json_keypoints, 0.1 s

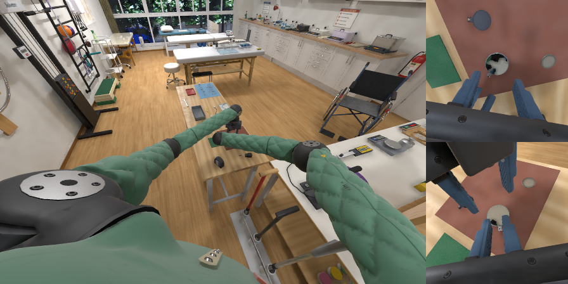R 874 289 68, 75 -7 -66, -9 -100 0, 18. L 920 286 86, 0 0 -100, 28 -96 0, 52. Camera 140 44 835, 61 32 -72, 46 -89 0
{"right": {"points": [784.3, 297.8, 146.6, 876.1, 308.2, 67.8, 872.7, 270.7, 67.8]}, "left": {"points": [920.3, 286.2, 206.2, 930.5, 251.6, 86.2, 910.0, 320.9, 86.2]}}

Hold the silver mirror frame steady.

{"right": {"points": [784.3, 297.8, 146.8, 876.1, 308.2, 68.0, 872.6, 270.7, 67.9]}, "left": {"points": [919.4, 286.0, 206.4, 929.5, 251.4, 86.4, 909.1, 320.7, 86.4]}}
